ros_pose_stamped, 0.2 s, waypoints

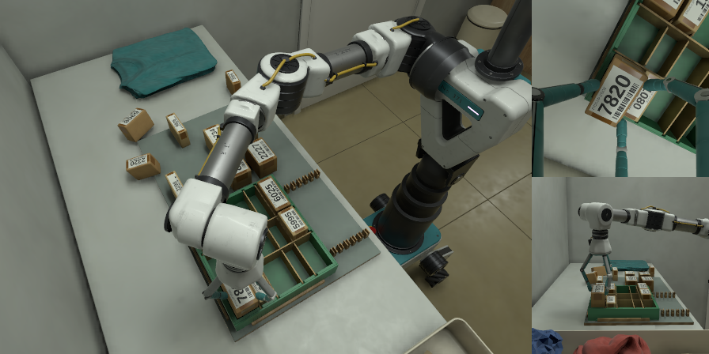R 681 57 125, 1 -10 -99, -100 0 -1, 65, tips 0 -37 200, 34 21 199, -33 22 199. Base. Camera 751 301 875, -28 -50 -82, -87 50 -1
pose: {position: {x: 0.6809, y: 0.0573, z: 0.1254}, orientation: {x: 0.706, y: -0.707, z: 0.038, w: 0.033}}
gripper: {position: 0.0652}
thumb: {thumb_x: 0.0000, thumb_y: -0.0374, thumb_z: 0.1999}
index: {index_x: 0.0337, index_y: 0.0214, index_z: 0.1993}
middle: {middle_x: -0.0332, middle_y: 0.0216, middle_z: 0.1993}
base: {forward: 0.0000, left: 0.0000, turn_left: 0.000}

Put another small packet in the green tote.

pose: {position: {x: 0.6808, y: 0.0594, z: 0.1180}, orientation: {x: 0.707, y: -0.706, z: 0.037, w: 0.032}}
gripper: {position: 0.0502}
thumb: {thumb_x: 0.0000, thumb_y: -0.0144, thumb_z: 0.1949}
index: {index_x: 0.0222, index_y: 0.0054, index_z: 0.1957}
middle: {middle_x: -0.0220, middle_y: 0.0056, middle_z: 0.1957}
base: {forward: 0.0000, left: 0.0005, turn_left: 0.000}
